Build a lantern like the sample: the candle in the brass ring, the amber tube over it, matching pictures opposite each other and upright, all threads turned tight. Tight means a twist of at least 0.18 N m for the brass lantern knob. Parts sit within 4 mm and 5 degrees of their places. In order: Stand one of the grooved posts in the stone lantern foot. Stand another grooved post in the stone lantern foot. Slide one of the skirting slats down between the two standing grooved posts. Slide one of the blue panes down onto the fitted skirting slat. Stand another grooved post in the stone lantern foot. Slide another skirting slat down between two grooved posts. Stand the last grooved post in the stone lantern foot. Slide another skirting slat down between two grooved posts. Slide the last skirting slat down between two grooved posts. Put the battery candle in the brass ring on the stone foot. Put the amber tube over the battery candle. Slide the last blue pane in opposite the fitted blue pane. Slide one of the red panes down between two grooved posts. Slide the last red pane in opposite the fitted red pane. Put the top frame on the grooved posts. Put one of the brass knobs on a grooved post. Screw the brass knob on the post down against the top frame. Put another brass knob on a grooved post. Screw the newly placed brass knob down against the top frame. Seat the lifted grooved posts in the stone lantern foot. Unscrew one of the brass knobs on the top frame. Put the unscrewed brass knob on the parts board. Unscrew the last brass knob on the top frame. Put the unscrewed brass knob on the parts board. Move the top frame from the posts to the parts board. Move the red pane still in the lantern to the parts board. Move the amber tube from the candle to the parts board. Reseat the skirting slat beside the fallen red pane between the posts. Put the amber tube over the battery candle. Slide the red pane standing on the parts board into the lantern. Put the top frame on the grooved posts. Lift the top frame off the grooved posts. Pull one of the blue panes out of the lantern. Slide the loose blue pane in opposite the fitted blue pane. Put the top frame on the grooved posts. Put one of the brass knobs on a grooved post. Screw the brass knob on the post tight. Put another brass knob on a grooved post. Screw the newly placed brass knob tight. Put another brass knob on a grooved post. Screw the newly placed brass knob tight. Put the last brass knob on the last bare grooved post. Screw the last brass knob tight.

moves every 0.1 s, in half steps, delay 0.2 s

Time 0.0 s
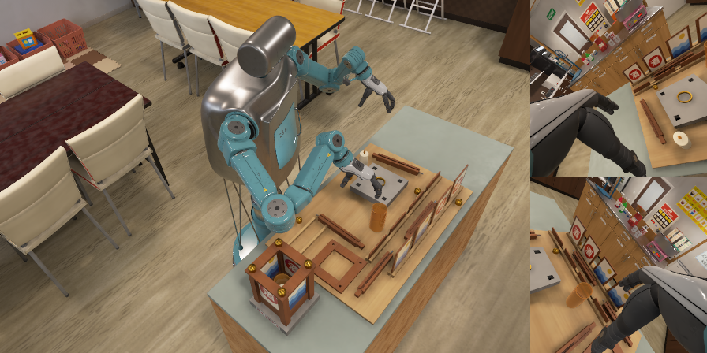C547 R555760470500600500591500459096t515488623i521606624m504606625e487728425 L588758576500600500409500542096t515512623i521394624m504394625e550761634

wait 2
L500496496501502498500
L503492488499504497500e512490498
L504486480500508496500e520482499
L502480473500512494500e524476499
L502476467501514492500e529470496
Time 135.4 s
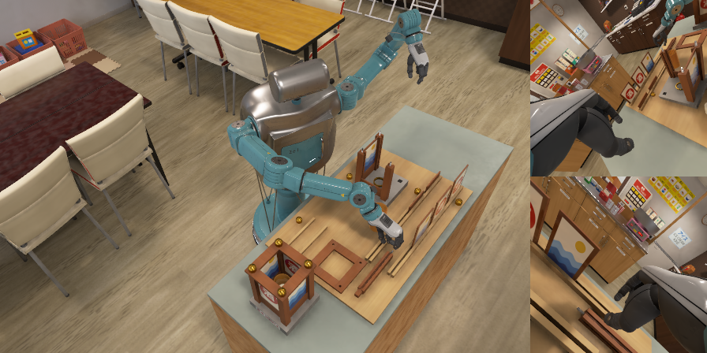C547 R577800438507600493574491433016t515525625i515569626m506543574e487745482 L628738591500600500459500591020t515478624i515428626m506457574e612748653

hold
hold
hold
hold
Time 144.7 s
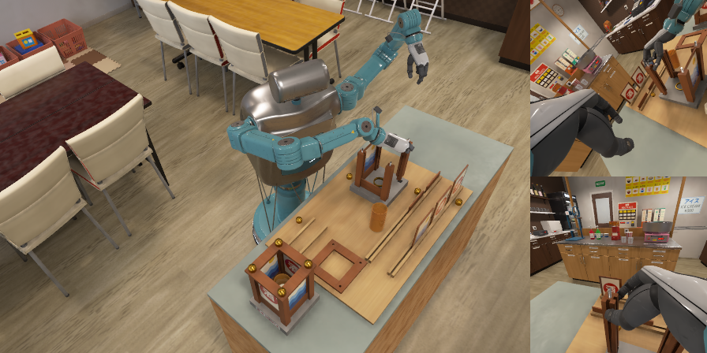C547 R607767523551574544567498426009t517531624i517563625m507545562e498734493 L628738591500600500459500591020t515478624i515428626m506457574e613748653

hold
hold
hold
hold
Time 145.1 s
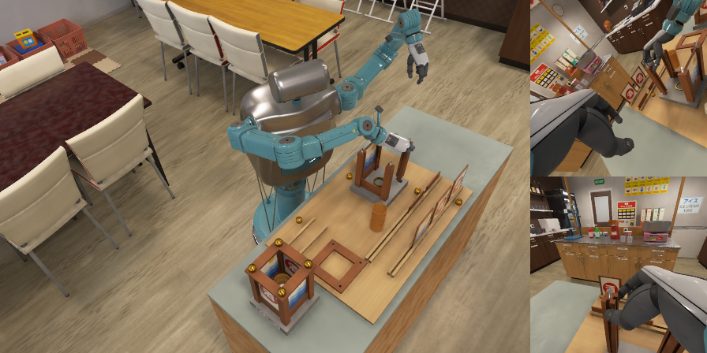C547 R608767523551574544567498426009t517531624i517563625m507545562e498734493 L628738591500600500459500591020t515478624i515428626m506457574e613748653

R498498499497498497500
R498498499493496495500
hold
R500504500
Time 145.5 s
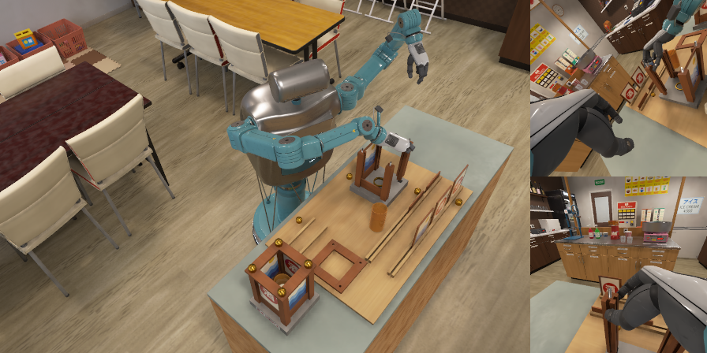C547 R608767523551574544567497426009t517531624i517563625m507545562e498734493 L628738591500600500459500591020t515478624i515428626m506457574e613748653

hold
hold
hold
hold
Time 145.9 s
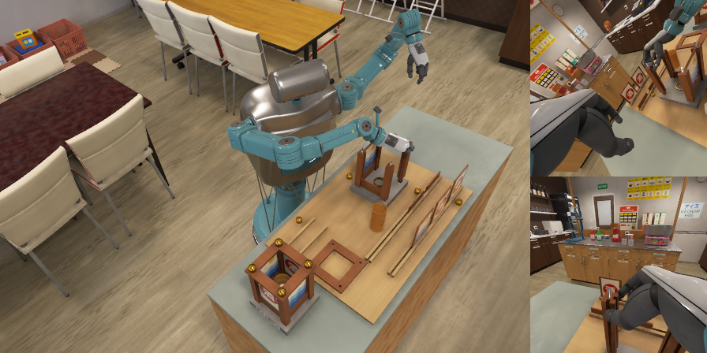C547 R607768523552574543568495427009t517531624i517563625m507545562e498734493 L628738591500600500459500591020t515478624i515428626m506457574e613748653

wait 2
R501500498
R501502498
R500504500
R500508500
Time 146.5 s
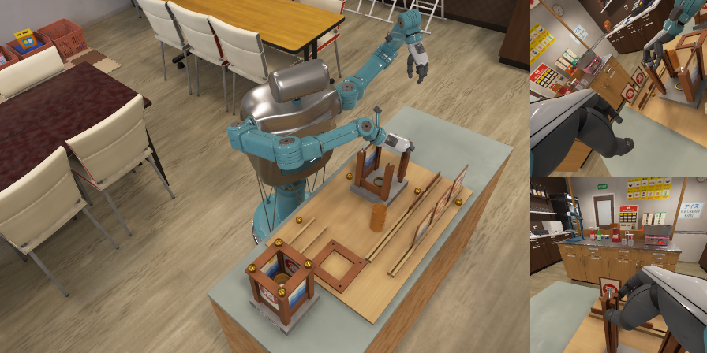C547 R607768523552574543568495427009t517531624i517563625m507545562e498734493 L628738591500600500459500591020t515478624i515428626m506457574e613748653

R500510500
Rt502522493
hold
hold
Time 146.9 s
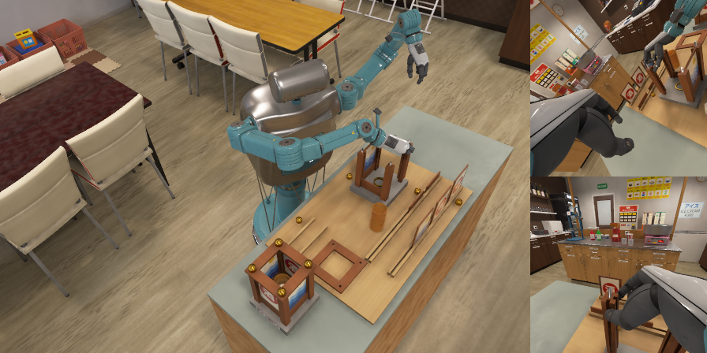C547 R607769523552574543568495427009t517531624i517563625m507545562e498735492 L628738591500600500459500591020t515478624i515428626m506457574e613748653

hold
hold
R500510500
R499518502
R501524503
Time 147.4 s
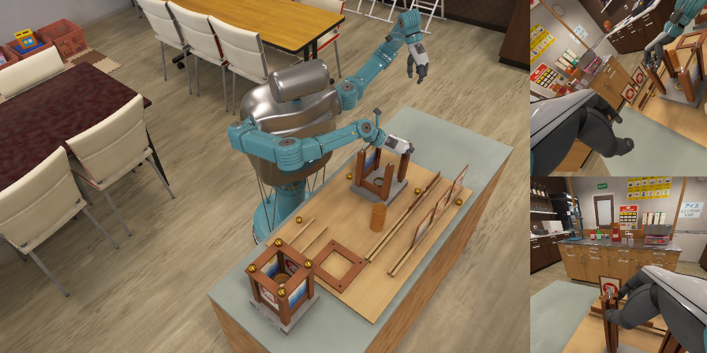C547 R607769523551574543568495427009t517530624i517563625m507545562e498735492 L628738591500600500459500591020t515478624i515428626m506457574e613748653

R501524503
R500516500
hold
hold
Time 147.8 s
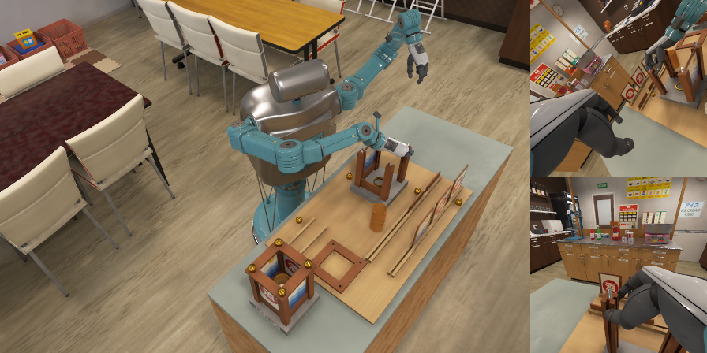C547 R608773523551574543568495427009t517530624i517563625m507545562e499738492 L628738591500600500459500591020t515478624i515428626m506457574e613748653

Rt501523492
Rt501518494i502482494
Rt500506498i500494498
Rt500499500i500501500
Rt500499500i500501500
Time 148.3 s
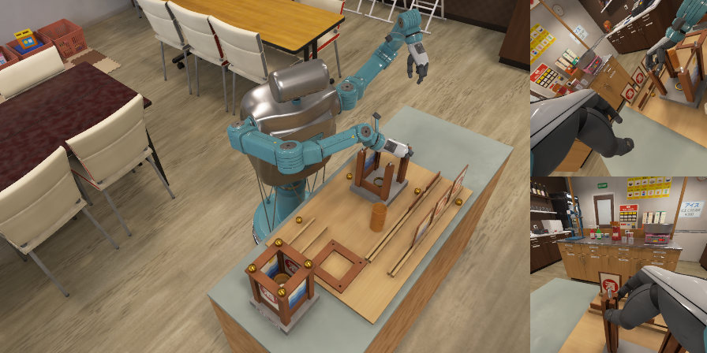C547 R607774523552574543568495427009t518530624i517563625m507545562e499738492 L628738591500600500459500591020t515478624i515428626m506457574e613748653

Rt500498500i500502500
Rt500498500i500502500
Rt500494500i500505500m500500502
Rt498494500i499505500m500499506
Rm500498507
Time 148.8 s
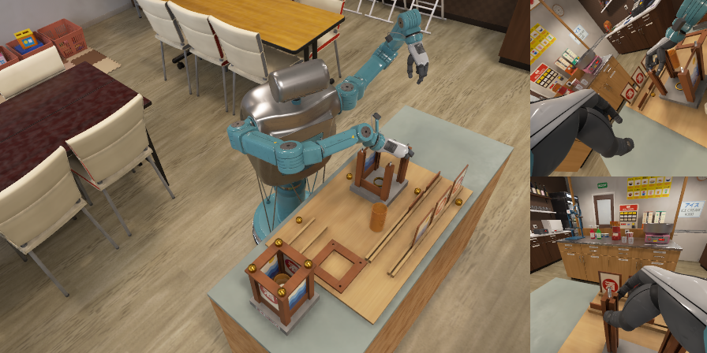C547 R607775523551574543568495427014t518527624i517567626m507545562e499738492 L628738591500600500459500591020t515478624i515428626m506457574e613748653

Rt498498500m500499507
Ri499500500m499500506
Ri499500500
Rm500500503
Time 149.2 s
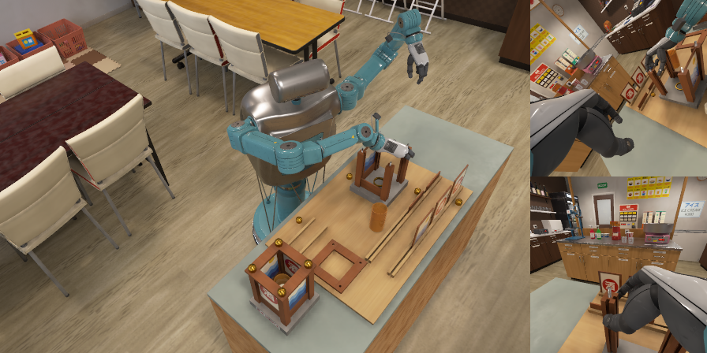C547 R608775523552574543568495427020t516522624i516571626m507543570e499738492 L628738591500600500459500591020t515478624i515428626m506457574e613748653

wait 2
Lt500501500i500498500
Lt500508502i501490502m499500509
Lt500520501i501479501m498487533
Lt500529500i504472499m497458548
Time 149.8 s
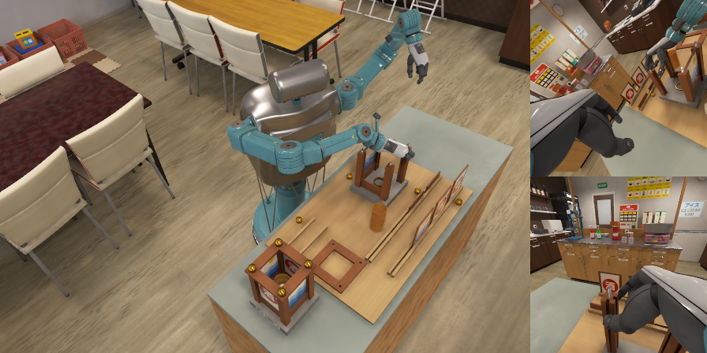C547 R608775523552574543568495427021t515522624i515571626m507543574e499738492 L628738591500600500459500591021t515478624i515427626m506457575e613748653

Lt500527497i504479498m498445540
Li505486497m500454518
Lm501472502
Lm500487499
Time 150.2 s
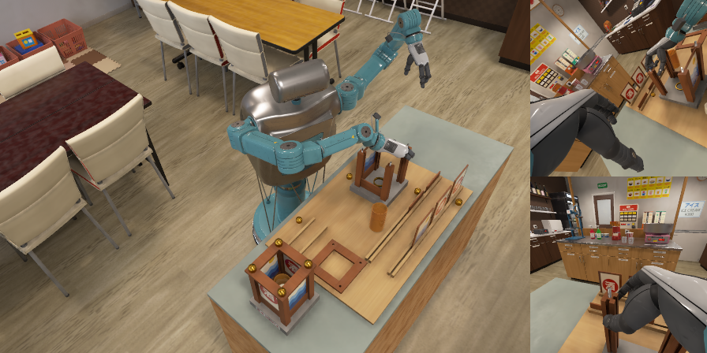C547 R608775523552574543568495427021t515522624i515571626m507543574e499738492 L628738591500600500459500591087t515508624i519398625m503413625e613748653

hold
Lm500497500
hold
hold
hold
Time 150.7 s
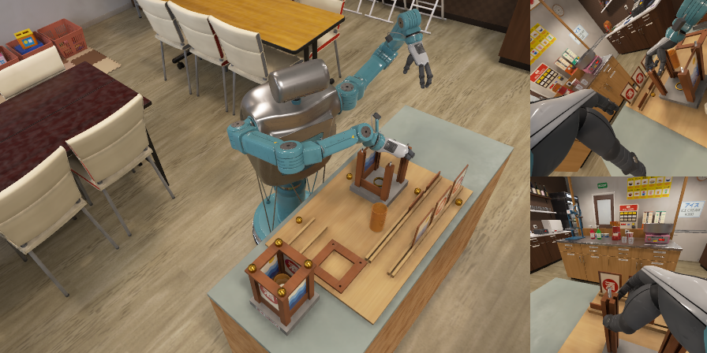C547 R608775523552574543568495427021t515522624i515571626m507543574e499738492 L628738591500600500459500591096t515512623i521397625m504394625e613748653

R500468500 L503510486501516498500t500491501i500504500m500505500e499502502
R492438499 L504522474499532497500t500485501i500509500m500510500e499504502
R460440487497502503500 L506530468498538499500t500484501i500510500m500512500e497500503
R425460473495504507500 L506530468498538499500t500487500m500512500e500502500
R402474464494504509500 L505528465498538499500t500487500i500508499m500512500
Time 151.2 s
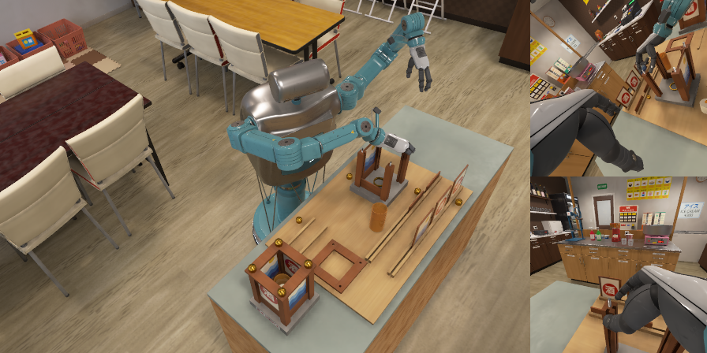C547 R606767523551575542568494427021t515522624i515571626m507543574e498734492 L629741587501600500473501596084t515502624i521404627m504400625e613749653

R396480464494504510500 L507528466498538499500t500486500i500511500m500512500
R396484464495504513500 L507530466498538499500t500486500i500512500m500512500
R394484463495506513500 L506530468498538499500t500489500i500512500m500512500
R395484461495506513500e405476484 L506528468498538499500t500491500i500512500m500512500
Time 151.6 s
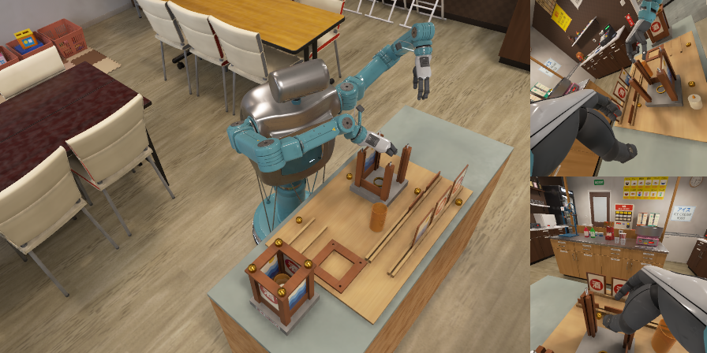C547 R586761515548579537566495425021t515522624i515571626m507543574e482728485 L630747580501600498502502600055t515486624i521416626m504415625e615750651

R394484463494504510500e403480490 L507528466499538497500t500492500i500512500m500512500
R394484465494504510500e400488493 L507528466499538497500t500501500i500501500m500501500
R394484465495506513500e404492499 L506528468498538499500t501492498i500506499m500503499
R395484467495506513500e403494505 L506530468498536499500t500498500i500505500m500504500
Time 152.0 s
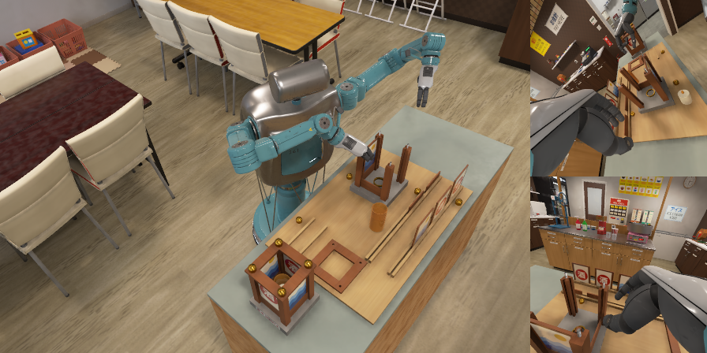C547 R563758507544584532563497422021t515522624i515571626m507543574e462723482 L632754573501600497530503595030t515475624i521430626m504430625e620752646

R393484471495504513500 L507530466498536499500t500496499i500505499m500503499
R392484475493504512500 L507528466498538499500t501490498i500508498m500505499
R391486477493506512500 L507530466499538497500t500500501i500501500m500502500
R390484478496506511500 L506530468499538497500t500496499i500504499m500502500
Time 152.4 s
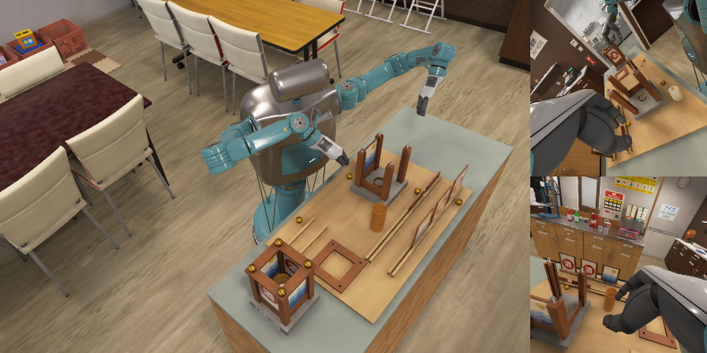C547 R540754500538589527560499420021t515522624i515571626m507543574e441723482 L633760566500600495555504584023t515471624i521435625m504432625e625753640

R390484480496506511500e406518532 L506528468498538499500t499505501i500497501m500500501
R390484485495504513500e410518538 L507528466496538499500
R389486487495504513500e416526540 L508530469499538497500t500504501
R389486488495506513500e421530542 L508530469499538497500t500502501
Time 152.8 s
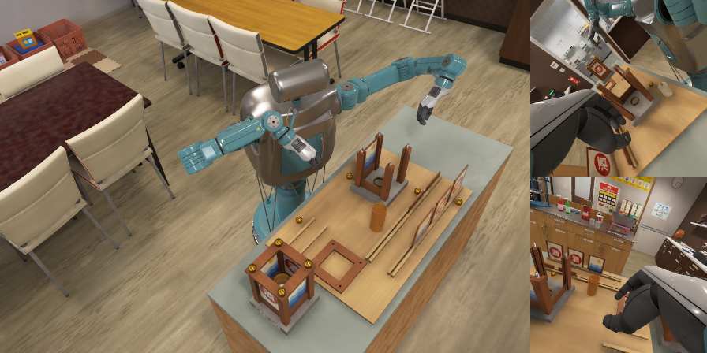C547 R517751496532592521556499417021t515522624i515571626m507543574e421726487 L634766558499600494576505564019t515469623i521437624m504434625e630753631

R388484490493506512500e426532546 L507528466498538499500
R388484495493506512500 L507528466498538499500
R390486495495504513500 L507530466499538497500
R389486497495504513500 L507530466499538497500
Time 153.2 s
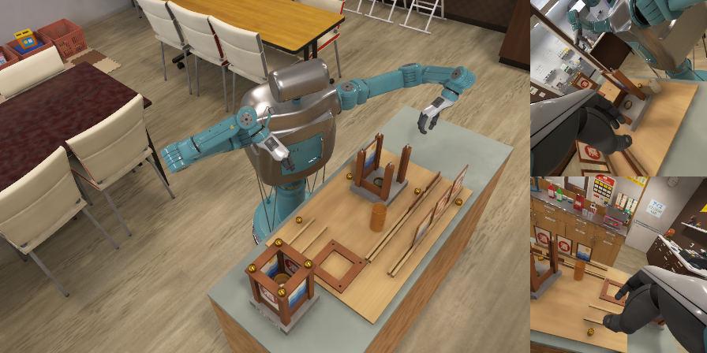C547 R493748494525596515553500415021t515522624i515571626m507543574e403732496 L636772551498600492591505540023t515472624i521435625m504434625e634754621

R389484499496506511500 L507528466499538497500
R388484501496506511500 L506528468498538499500
R388486501495506513500 L506530468498538499500e506506442
R387486503495506513500 L507530466497538497500e503494449
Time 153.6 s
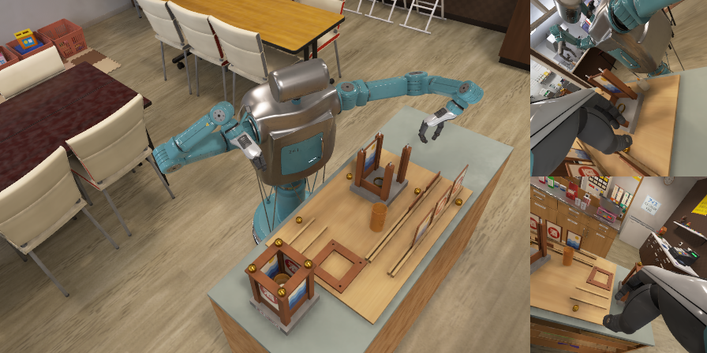C547 R469745493519598511549500413021t515522624i515571626m507543574e391742507 L637779544497600492599504513023t515472624i521435625m504434625e637757608

R395486504496504511500 L506526468497534497500e501484453
R428490504497504507500 L504518478499524497500e500484468
R463494502498502506500 L502510490500512500500e500488485
R480496501 L502506494500506500500
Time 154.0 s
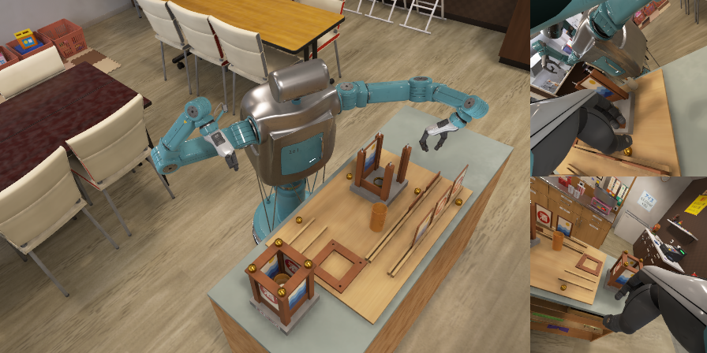C547 R447742494512599506546500411021t515522624i515571626m507543574e385750515 L639785537496600491599503486023t515472624i521435625m504434625e638756596

R483496500 L502504494498504499500
R483498500499502502500 L501504496501506498500
R485498500 L501504496500506500500e499494491
R485498500499500502500 L500504494500506500500e498490493
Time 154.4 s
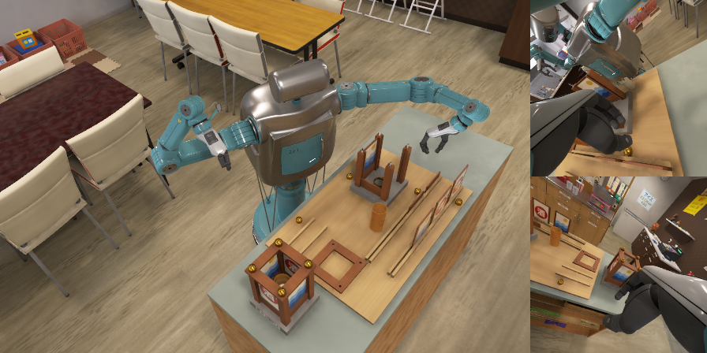C547 R442742494510599506546500411021t515522624i515571626m507543574e384752517 L639786536496600491598503481023t515472624i521435625m504434625e638755594

R483500500e496506516 L500504496500504500500e501492496
R481500499499502502500e491502522 L500504494500504500500e502496494
R483498500e492494527 L502504494498506499500e500496494
R484496502499502504500e492492525 L501504496498506499500e500496494
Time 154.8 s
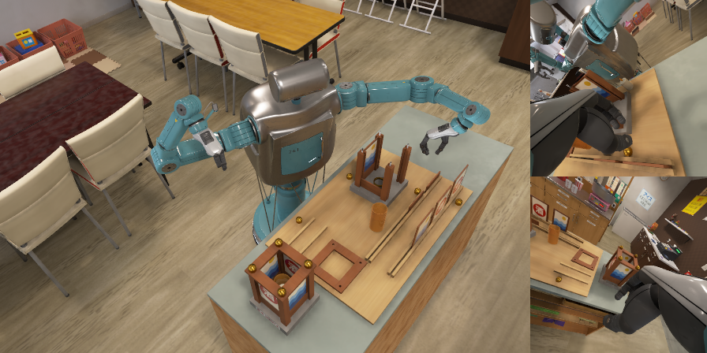C547 R438741494509599505545500411021t515522624i515571626m507543574e383753518 L639787535495600492597503477023t515472624i521435625m504434625e638753592

R484496502 L501504496500506500500e498494493
R485496500499500502500 L502504494500506500500
R463494501497502503500 L503510488500512500500e497490480
R426492503495504507500e482502568 L504520478499526497500e494480461
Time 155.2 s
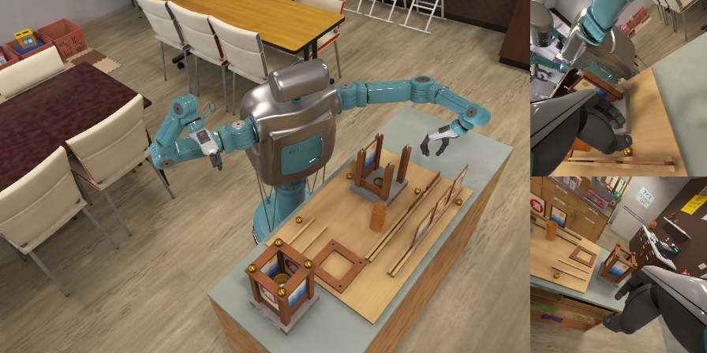C547 R435741494507600504544501410021t515522624i515571626m507543574e381752523 L639788534495599491596503473023t515472624i521435625m504434625e637752590

R405490506494504509500e479494597 L506526468499536497500e487474445
R410488505496504509500e486486591 L504526467498538499500e485474438
R437492503497504507500e493488562 L507532466498538499500e483480440
R472496500e497494529 L509538465497538497500e481490439
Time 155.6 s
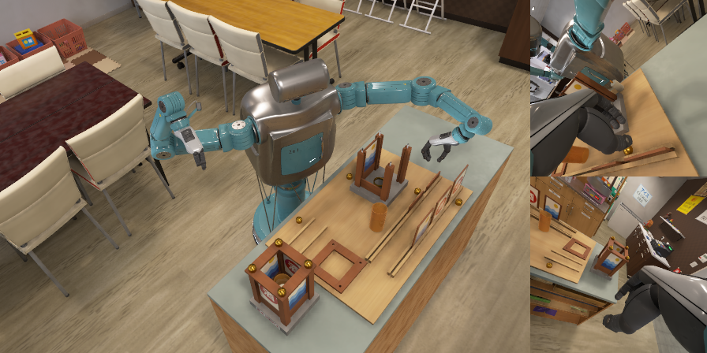C547 R419739495503600501542500409021t515522624i515571626m507543574e378752536 L640792529494599492589502454023t515472624i521435625m504434625e636749583

R494500500 L507546471499532497500e481506450
L503558482498522499500e490518464
L502550490498512499500
L501524496
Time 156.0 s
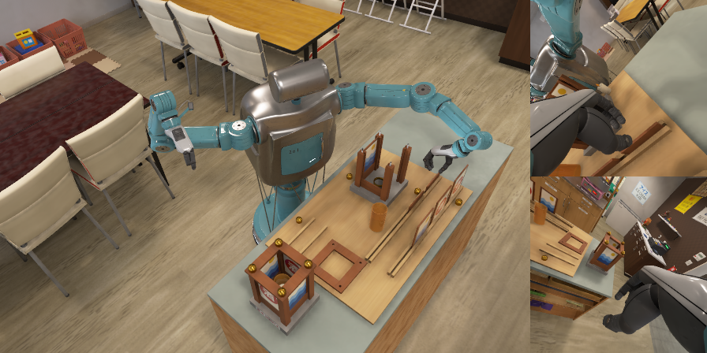C547 R413738495500600500541500409021t515522624i515571626m507543574e377750544 L642801523493599492575501434023t515472624i521435625m504434625e632747570

hold
hold
hold
hold
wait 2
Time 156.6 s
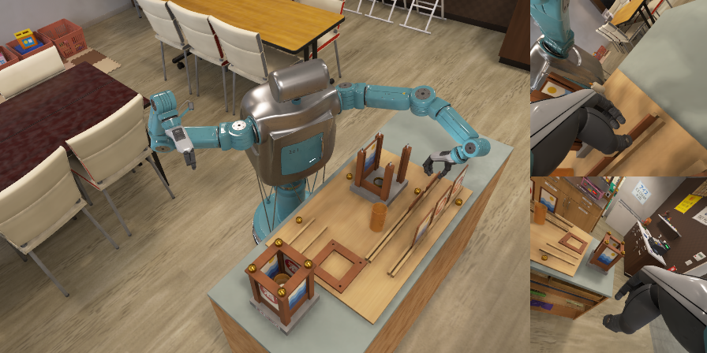C547 R413738495500600500541500409021t515522624i515571626m507543574e377750544 L642806522493599492573500431023t515472624i521435625m504434625e631749568

L498518499
L498534499
L498540499
L498536499501500498500
L500524500
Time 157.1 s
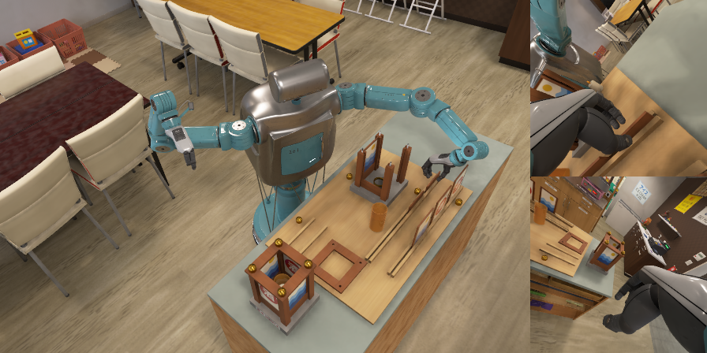C547 R413738495500600500541500409021t515522624i515571626m507543574e377750544 L642810522493599492573500431023t515472624i521435625m504434625e632751567

hold
hold
Lt500497500i500502500m500503500
Lt500494500i500504500m500505500
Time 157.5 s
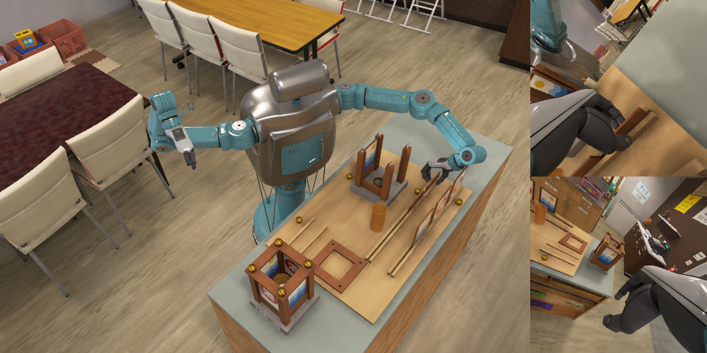C547 R413738495500600500541500409021t515522624i515571626m507543574e377750544 L642814522493599492573499431023t515472624i521435625m504434625e631754567

Lm500505500
Lt500495500i500504500m500505500
Lt500495500i500504500m500505500
Lt500495500i500504500m500505500
Lt500495500i500504500m500505500
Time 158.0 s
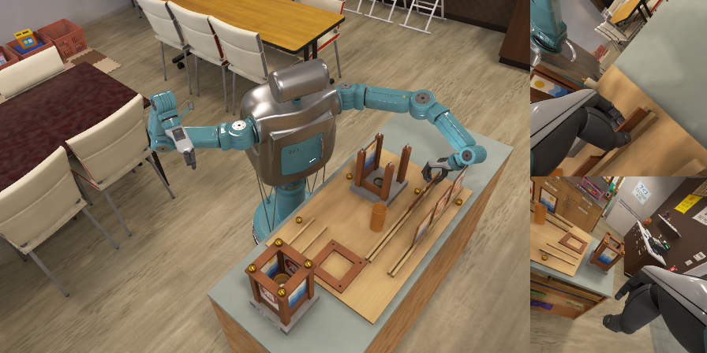C547 R413738495500600500541500409021t515522624i515571626m507543574e377750544 L642814522493599492573499431012t515466625i521439625m504439625e631753567

Lt500495500i500504500m500505500
Lt500500499i500504500m500501500
Lt500500499i500505500
Lt500495499i500501500m500502499
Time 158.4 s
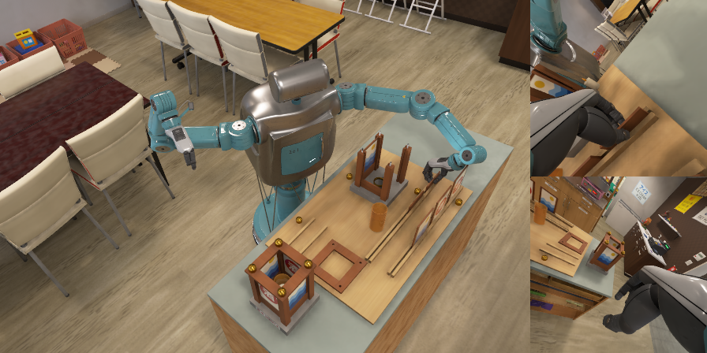C547 R413738495500600500541500409021t515522624i515571626m507543574e377750544 L642814522493599492573499431003t515462625i521444625m504444626e631753567

Lt501489497i500503498m500504498
Lt501484496i499505497m500505498
Lt501484495i499508497m500506498
Li499508497m500506497
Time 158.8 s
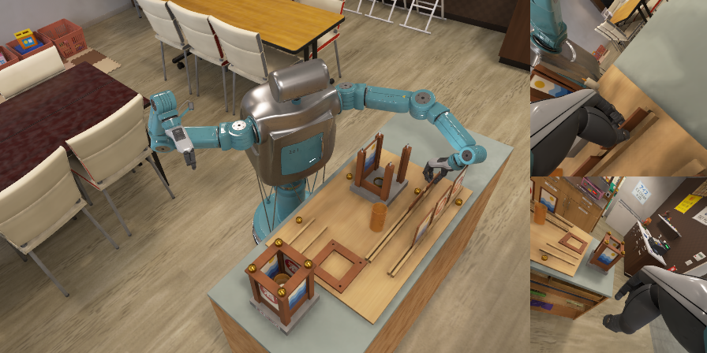C547 R413738495500600500541500409021t515522624i515571626m507543574e377750544 L642814522493599492573499431002t515461625i521445626m504445626e631753567

Lt502486495m500507497
hold
hold
L498480499
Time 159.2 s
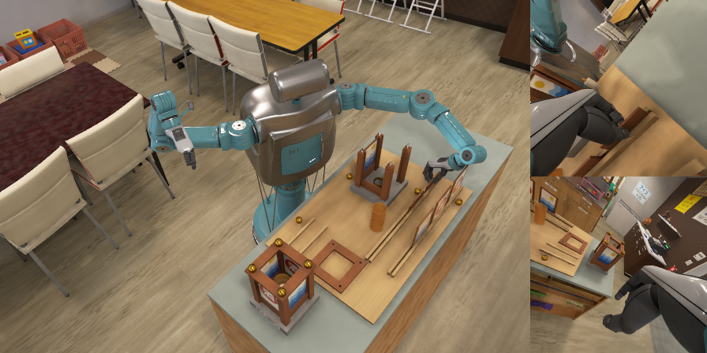C547 R413738495500600500541500409021t515522624i515571626m507543574e377750544 L642814522493599492572499431000t515460625i521445625m504445626e631753567

L498458499
L500450500
L502458501e497478501
L502476501
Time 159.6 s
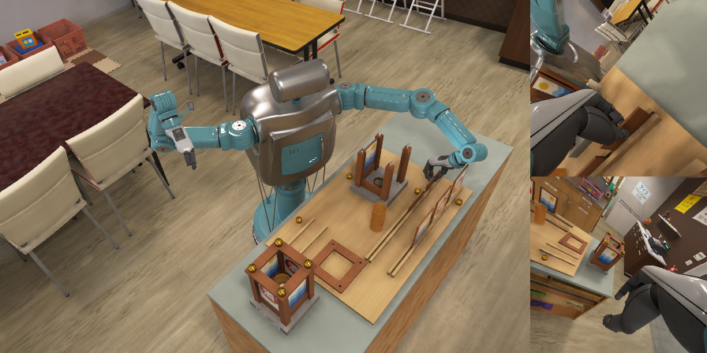C547 R413738495500600500541500409021t515522624i515571626m507543574e377750544 L642810522493599492572499431000t515460625i521445625m503445626e632752567

hold
hold
hold
hold
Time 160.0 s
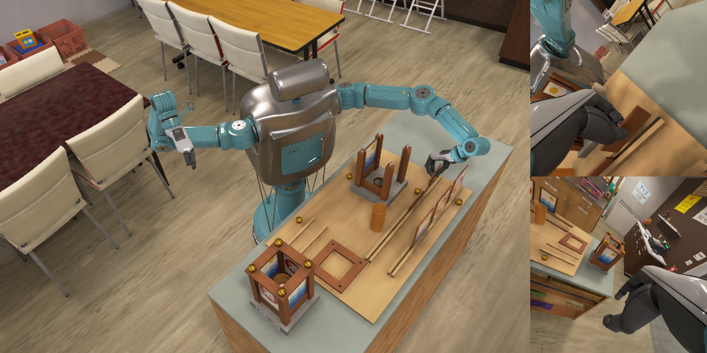C547 R413738495500600500541500409021t515522624i515571626m507543574e377750544 L642804522493599492573499431000t515460625i521445625m504445626e631749568

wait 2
L493476502500486500500t500486495
L485450505499472502500
L483438506499466502500
L483440506502464501500
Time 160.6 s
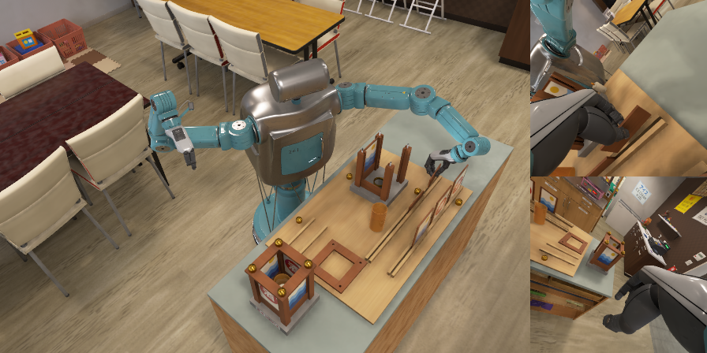C547 R413738495500600500541500409021t515522624i515571626m507543574e377750544 L641803522494600492575500434000t515460625i521445625m504445626e632748569

L481442505502464501500e506474539
L477444508499464502500
L476444508499464502500
L476446508500464500500
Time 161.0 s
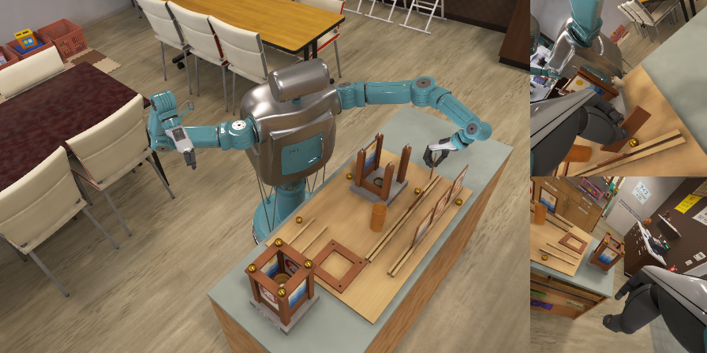C547 R413738495500600500541500409021t515522624i515571626m507543574e377750544 L637790523496600491590500455000t515460625i521445625m503445626e634743577

L473448509500464500500
L472450511499464502500
L470452510501464503500
L466454510501464503500e500488543
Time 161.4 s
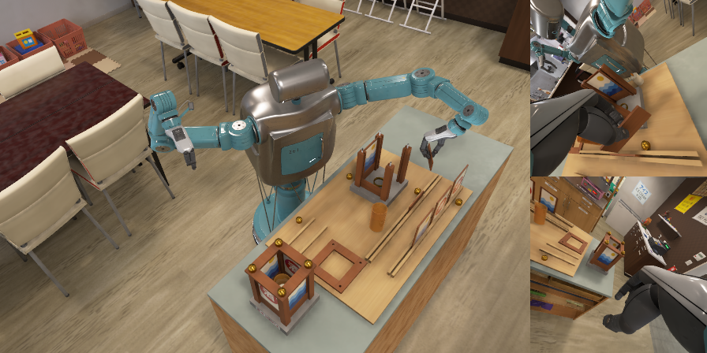C547 R413738495500600500541500409021t515522624i515571626m507543574e377750544 L632778525499599490598499481000t515460625i521445625m503445626e635740586

L463456511500464500500
L463458513500464500500
L458462514499464502500
L454464514499464502500
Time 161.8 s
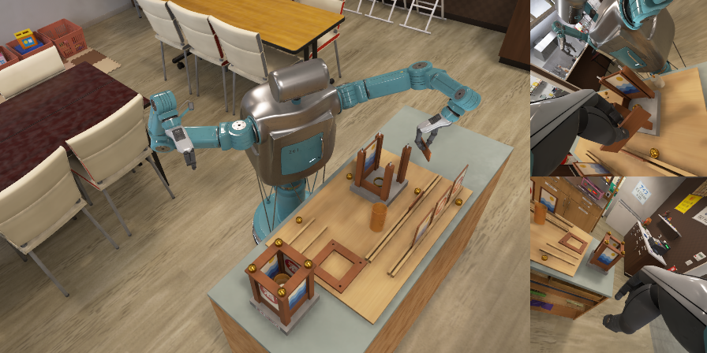C547 R413738495500600500541500409021t515522624i515571626m507543574e377750544 L625768527501599490600500507000t515460625i521445625m503445626e635738596

L451466515501466503500
L448470516501466503500
L446472517500464500500
L446472517500464500500
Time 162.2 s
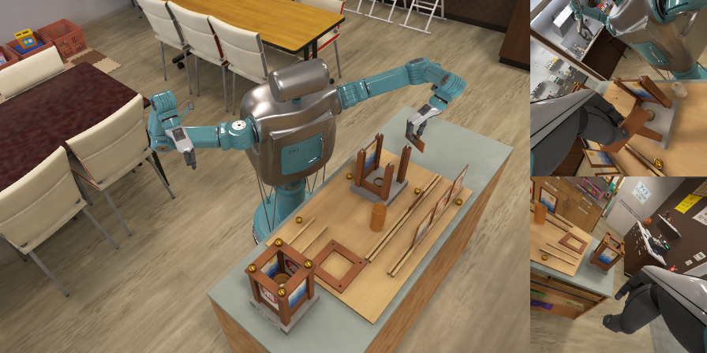C547 R413738495500600500541500409021t515522624i515571626m507543574e377750544 L615760530503599490594500533000t515460625i521445625m503445626e635739604

L446478517499464502500e500512517
L450490517501466503500
L463514511501476503500
L478530506499486502500
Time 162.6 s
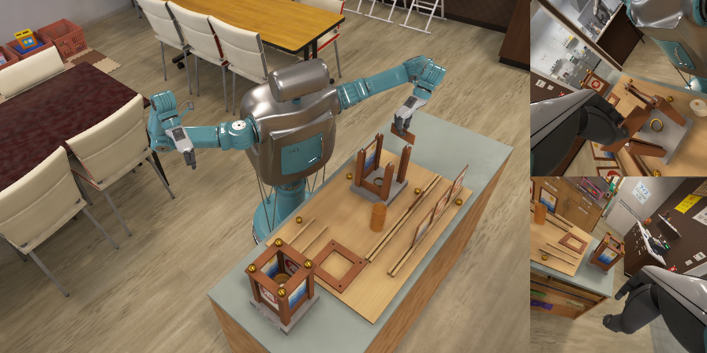C547 R413738495500600500541500409021t515522624i515571626m507543574e377750544 L604755534506599491582500557000t515460625i521445625m503445626e635740610

L490526503
L499510502500498500500t500487495i500509496
hold
hold
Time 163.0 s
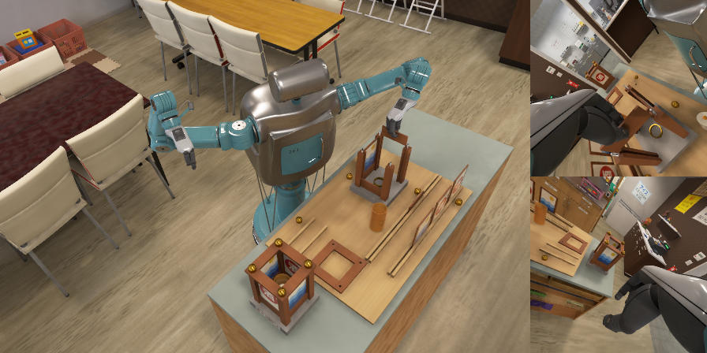C547 R413738495500600500541500409021t515522624i515571626m507543574e377750544 L599759535506599492575501567000t515460625i521445625m503445626e635744613

hold
hold
hold
L498500499501496498500
L498502499499494497500
